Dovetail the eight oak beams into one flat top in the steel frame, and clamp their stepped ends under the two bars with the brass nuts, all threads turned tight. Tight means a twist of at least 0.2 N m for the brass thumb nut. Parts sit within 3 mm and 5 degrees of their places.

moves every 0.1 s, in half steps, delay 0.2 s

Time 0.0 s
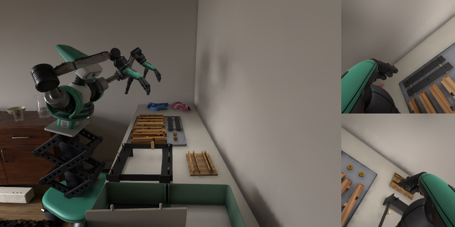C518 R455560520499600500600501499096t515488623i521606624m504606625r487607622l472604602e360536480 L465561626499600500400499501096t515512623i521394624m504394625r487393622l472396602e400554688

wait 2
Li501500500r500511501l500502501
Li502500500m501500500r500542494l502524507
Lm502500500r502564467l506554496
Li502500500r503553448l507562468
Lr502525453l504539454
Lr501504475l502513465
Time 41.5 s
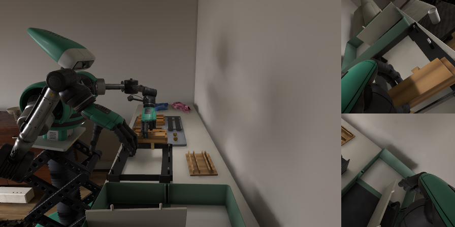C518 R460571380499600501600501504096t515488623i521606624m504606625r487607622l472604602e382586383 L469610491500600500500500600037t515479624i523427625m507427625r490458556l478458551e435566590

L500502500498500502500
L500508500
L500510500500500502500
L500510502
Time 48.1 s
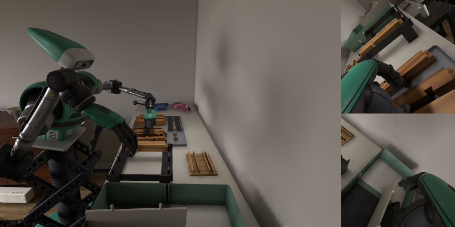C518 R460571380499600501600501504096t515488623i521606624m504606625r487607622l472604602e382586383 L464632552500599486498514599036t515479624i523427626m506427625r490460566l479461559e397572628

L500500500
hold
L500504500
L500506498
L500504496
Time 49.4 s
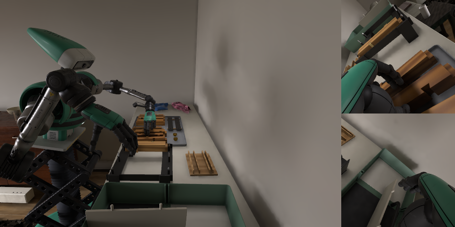C518 R460571380499600501600501504096t515488623i521606624m504606625r487607622l472604602e382586383 L464633550500599486498514599037t515479624i523427626m506427625r490460566l479461559e399573627

L501482506502500500500
L500474504516500501500
L500470498528500502500
L500478496522498500500
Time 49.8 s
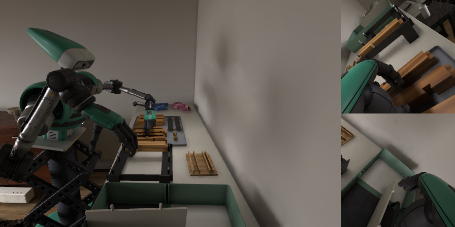C518 R460571380499600501600501504096t515488623i521606624m504606625r487607622l472604602e382586383 L464630551500599490497510599036t515479624i523427626m506427625r490460566l479461559e399572627

hold
hold
hold
L500516500500498500500
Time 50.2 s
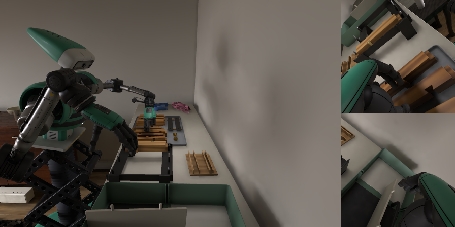C518 R460571380499600501600501504096t515488623i521606624m504606625r487607622l472604602e382586383 L464628551500600500497500600036t515478624i523427626m506427625r490460566l479461559e401570626

L500532500500494502500
L500538500
L500532500500498500500
L500520500
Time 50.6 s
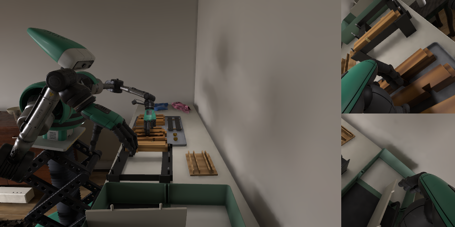C518 R460571380499600501600501504096t515488623i521606624m504606625r487607622l472604602e382586383 L464632551499600500494500600036t515478624i523427626m506427625r490460566l479461559e401571626

hold
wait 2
Lt500495500i500505500m500505500
hold
Li500505500
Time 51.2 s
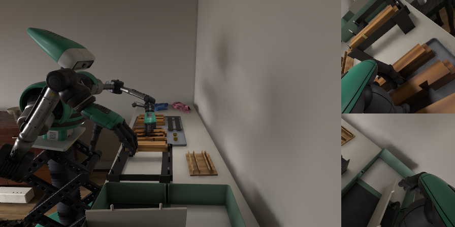C518 R460571380499600501600501504096t515488623i521606624m504606625r487607622l472604602e382586383 L464635551500600500494500600036t515478624i523427626m506428625r490460566l479461559e401573626

Lt500496500i500506500m501500500
Li500502499m500502499
Lt501489497i500505498m500505498r500500498l500500498
Lt502482495i499508497m499509497r500500497l501500497
Lt502487496i499507498m500506498
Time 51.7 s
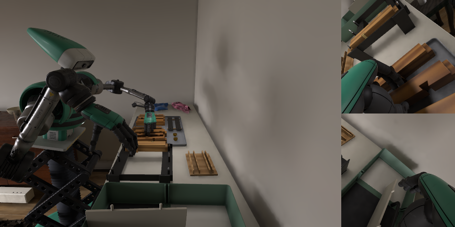C518 R460571380499600501600501504096t515488623i521606624m504606625r487607622l472604602e382586383 L464635551500600500494500600027t515474625i524432626m506432625r490460566l479461559e401573626

Li499508498m500507498r500500497l501499497
Lr500500497
Lt501487497l500500498
Li499507499r500500497l500500498
hold
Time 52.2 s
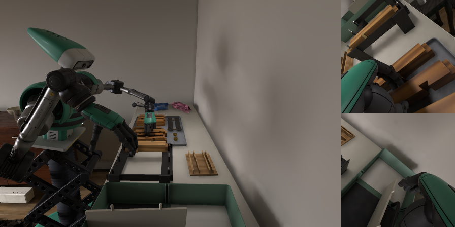C518 R460571380499600501600501504096t515488623i521606624m504606625r487607622l472604602e382586383 L464636551500600500494500600025t515473624i524433625m507433625r490460561l479460555e401573626

L500486500r500499497l500499498
L498462500
L499432492t501485496r500499498l500499498
L500406478r500499498
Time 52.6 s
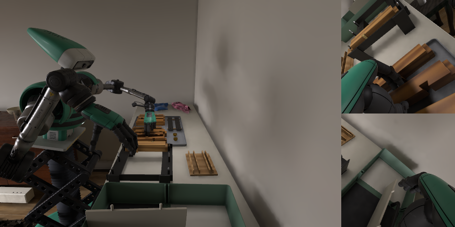C518 R460571380499600501600501504096t515488623i521606624m504606625r487607622l472604602e382586383 L464634551499600500494500600025t515473624i523433626m507433625r490459558l479460553e401573626

L502398456t502484496i499508498m499508498l500499499e525472490
L506404429500502500500t502482495i499509497m499509497r500499499e546472476
L508422409500504500500t502481494i499510497r499498499e563476462
L509440397e570482452
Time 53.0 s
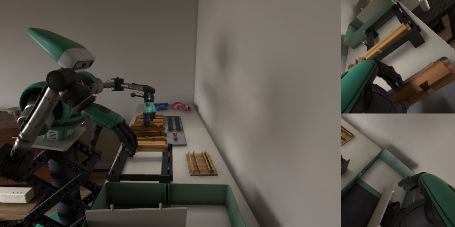C518 R460571380499600501600501504096t515488623i521606624m504606625r487607622l472604602e382586383 L464615544500600500494500600025t515473624i523433626m506433625r490458556l478459551e403568625

L510460389500504500500e573488441
L510480383e574492431
L510496379500504500500e570496426
L510506379e565498418
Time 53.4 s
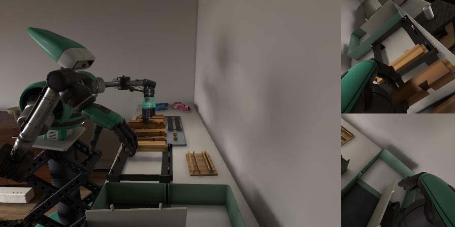C518 R460571380499600501600501504096t515488623i521606624m504606625r487607622l472604602e382586383 L466604522500600500497500600025t515473624i523433625m506433625r490457556l478458551e417564615

L510510381498504498500e557500413
L508520385498504498500e549504411
L507522399e539506418
L507522421500502498500e528508431
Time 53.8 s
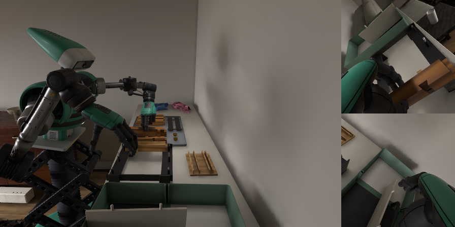C518 R460571380499600501600501504096t515488623i521606624m504606625r487607622l472604602e382586383 L468606496499600500500500600025t515473624i523433625m506433625r489457556l478458551e431563597

L506516449e514506459
hold
L500500498
L500498502498500500500
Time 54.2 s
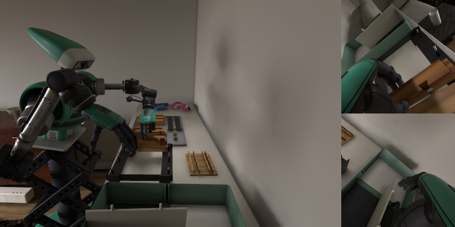C518 R460571380499600501600501504096t515488623i521606624m504606625r487607622l472604602e382586383 L469610482499600501501499600025t515473624i523433625m506433625r489457556l478458551e437564582

hold
hold
L500500500498500498500
L502504500496502496500
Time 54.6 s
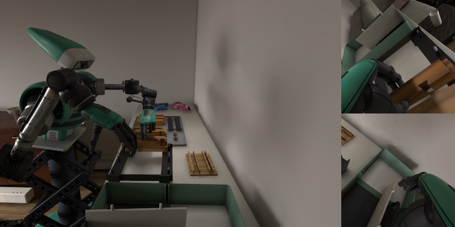C518 R460571380499600501600501504096t515488623i521606624m504606625r487607622l472604602e382586383 L469610482499600500501500600025t515473624i523433625m506433625r489457556l478458551e437565582

L502508502496504496500
L500510500
L500510500
L500510500
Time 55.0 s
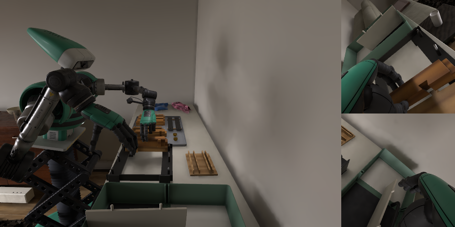C518 R460571380499600501600501504096t515488623i521606624m504606625r487607622l472604602e382586383 L469611482501600498503502600025t515473624i523433625m506433625r489457556l478458551e437566583

L498510500
L498510500
L498508502
L498508502
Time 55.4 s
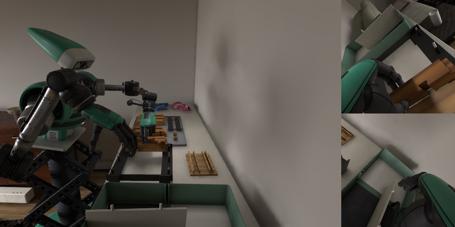C518 R460571380499600501600501504096t515488623i521606624m504606625r487607622l472604602e382586383 L469614481501600498503502600025t515473624i523433625m506433625r489457556l478458551e437567583

L498510502500500498500
L498510502
L498510502500498496500
L498510502500498496500
